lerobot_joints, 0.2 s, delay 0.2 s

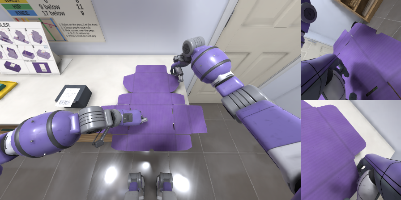R joints 81 21 -43 66 44 -85 6, 610 -159 45, -33 -12 -94, 88 32 -35, 37, tips 15 11 113, 15 82 114, 6 44 74, -10 40 66. L joints 53 57 -64 136 33 -48 -21, 361 77 22, 46 3 -89, -5 100 1, 26, tips 17 -18 106, 16 -76 108, 6 -44 74, -10 -40 66. Torso joints 426. Base. Head 0 56. Camera 159 0 491, 56 0 -83, 0 -100 0
{"right_j1.pos": 80.7, "right_j2.pos": 21.4, "right_j3.pos": -42.7, "right_j4.pos": 66.0, "right_j5.pos": 44.2, "right_j6.pos": -84.7, "right_j7.pos": 5.9, "right_grip.pos": 39, "right_thumb_x.pos": 15.2, "right_thumb_y.pos": 11.1, "right_thumb_z.pos": 112.6, "right_index_x.pos": 14.7, "right_index_y.pos": 82.4, "right_index_z.pos": 113.5, "right_middle_x.pos": 5.9, "right_middle_y.pos": 43.8, "right_middle_z.pos": 74.0, "right_ring_x.pos": -9.8, "right_ring_y.pos": 40.2, "right_ring_z.pos": 66.1, "left_j1.pos": 53.1, "left_j2.pos": 57.2, "left_j3.pos": -64.3, "left_j4.pos": 135.7, "left_j5.pos": 33.0, "left_j6.pos": -47.8, "left_j7.pos": -20.9, "left_grip.pos": 27, "left_thumb_x.pos": 16.7, "left_thumb_y.pos": -18.3, "left_thumb_z.pos": 106.4, "left_index_x.pos": 16.2, "left_index_y.pos": -75.5, "left_index_z.pos": 107.9, "left_middle_x.pos": 6.2, "left_middle_y.pos": -43.6, "left_middle_z.pos": 74.2, "left_ring_x.pos": -9.8, "left_ring_y.pos": -40.3, "left_ring_z.pos": 66.3, "t1.pos": 426.4, "forward.pos": 0.0, "left.pos": 0.0, "turn_left.pos": 0.0, "pan.pos": 0.0, "tilt.pos": 56.0}

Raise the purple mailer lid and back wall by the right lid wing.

{"right_j1.pos": 80.7, "right_j2.pos": 21.4, "right_j3.pos": -42.7, "right_j4.pos": 66.0, "right_j5.pos": 44.2, "right_j6.pos": -84.7, "right_j7.pos": 5.8, "right_grip.pos": 39, "right_thumb_x.pos": 15.1, "right_thumb_y.pos": 11.6, "right_thumb_z.pos": 112.4, "right_index_x.pos": 14.5, "right_index_y.pos": 83.0, "right_index_z.pos": 113.4, "right_middle_x.pos": 5.8, "right_middle_y.pos": 43.0, "right_middle_z.pos": 74.0, "right_ring_x.pos": -9.8, "right_ring_y.pos": 39.9, "right_ring_z.pos": 66.3, "left_j1.pos": 44.1, "left_j2.pos": 58.8, "left_j3.pos": -62.1, "left_j4.pos": 133.2, "left_j5.pos": 12.9, "left_j6.pos": -36.5, "left_j7.pos": -22.0, "left_grip.pos": 27, "left_thumb_x.pos": 16.2, "left_thumb_y.pos": -18.1, "left_thumb_z.pos": 106.3, "left_index_x.pos": 16.2, "left_index_y.pos": -76.0, "left_index_z.pos": 107.7, "left_middle_x.pos": 6.2, "left_middle_y.pos": -43.6, "left_middle_z.pos": 73.6, "left_ring_x.pos": -9.9, "left_ring_y.pos": -39.5, "left_ring_z.pos": 66.4, "t1.pos": 426.4, "forward.pos": -0.1, "left.pos": 0.0, "turn_left.pos": 0.0, "pan.pos": 0.1, "tilt.pos": 56.0}
